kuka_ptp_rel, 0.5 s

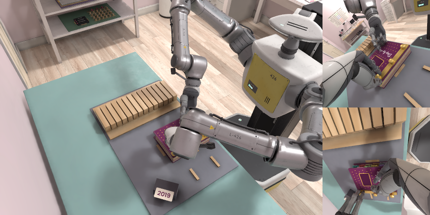R joints 126 54 -115 114 -83 23 35, 579 28 84, 62 76 -19, -12 -14 -98, 0, tips 17 39 134, 17 63 135, 7 47 80, -11 43 71. L joints 99 55 -79 81 138 -75 -60, 660 130 69, 1 -1 -100, 24 97 -1, 8, tips 16 -36 135, 26 -61 136, 6 -60 135, -11 -46 60. Torso joints 420. Base. Camera 935 541 853, -30 -59 -75, -89 45 1

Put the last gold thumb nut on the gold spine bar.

R: PTP_REL {A1 0.04, A2 -0.04, A3 -0.01, A4 0.02, A5 -0.08, A6 0.00, A7 0.13}
R: GRIP(1.3)
L: PTP_REL {A1 0.45, A2 -12.98, A3 2.99, A4 -18.70, A5 0.05, A6 -28.62, A7 -33.80}
L: GRIP(0.0)
